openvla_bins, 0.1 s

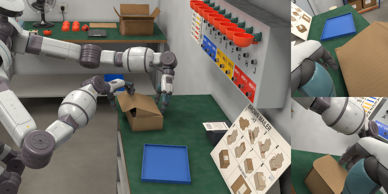R -119 11 1983, 30 66 69, 61 -69 40, 98, tips 21 -1 154, 30 117 155, 5 117 155. L 76 46 2032, -28 90 34, -25 -41 88, 60, tips 21 -3 153, 22 -113 155, 8 -54 93. Base. Camera 952, 4 -91 -41

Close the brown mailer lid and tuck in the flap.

133 127 129 128 128 128 210 128 128 128 128 128 128 128 128 128 128 128 128 128 128 128 130 128 128 128 128 128 128 128 128 128 128 128 128
